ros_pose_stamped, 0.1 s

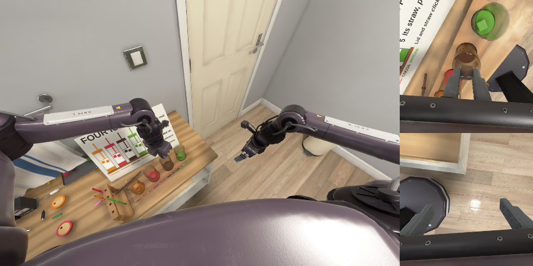R 388 -276 166, 20 16 -97, 64 -77 0, 110. L 436 111 160, 0 0 -100, -59 -81 1, 19. Base. Camera 127 -14 745, 57 -10 -82, -18 -98 0
right_pose: {position: {x: 0.3877, y: -0.2762, z: 0.1655}, orientation: {x: -0.932, y: -0.339, z: -0.121, w: 0.044}}
right_gripper: {position: 0.1100}
left_pose: {position: {x: 0.4364, y: 0.1107, z: 0.1598}, orientation: {x: 0.951, y: -0.310, z: -0.001, w: 0.003}}
left_gripper: {position: 0.0193}
base: {forward: 0.0000, left: 0.0000, turn_left: 0.000}

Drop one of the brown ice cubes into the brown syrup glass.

right_pose: {position: {x: 0.3876, y: -0.2762, z: 0.1656}, orientation: {x: -0.932, y: -0.339, z: -0.121, w: 0.043}}
left_pose: {position: {x: 0.4346, y: 0.1112, z: 0.1413}, orientation: {x: 0.951, y: -0.310, z: -0.003, w: -0.002}}
left_gripper: {position: 0.0165}
base: {forward: -0.0001, left: 0.0002, turn_left: 0.000}
